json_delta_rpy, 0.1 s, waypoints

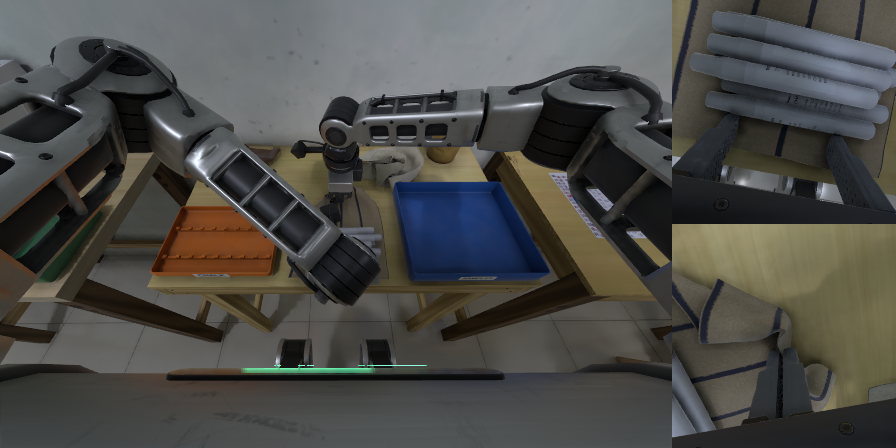R 473 -9 22, 11 0 -99, 99 0 11, 2. L 289 -11 16, 39 0 -92, 0 -100 0, 80. Base. Head 0 56. Camera 111 0 441, 56 0 -83, 0 -100 0

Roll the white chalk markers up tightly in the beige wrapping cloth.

{"right": {"position": {"x": 17.7, "y": 0.6, "z": -4.9}, "rotation": {"roll": -0.3, "pitch": 6.0, "yaw": 0.1}, "grip": 0.00}, "left": {"position": {"x": -0.6, "y": 0.7, "z": -2.0}, "rotation": {"roll": 0.0, "pitch": 0.3, "yaw": 0.0}}, "base": {"forward": -0.1, "left": -0.1, "turn_left": 0.0}, "head": {"pan": -0.1, "tilt": -0.1}}
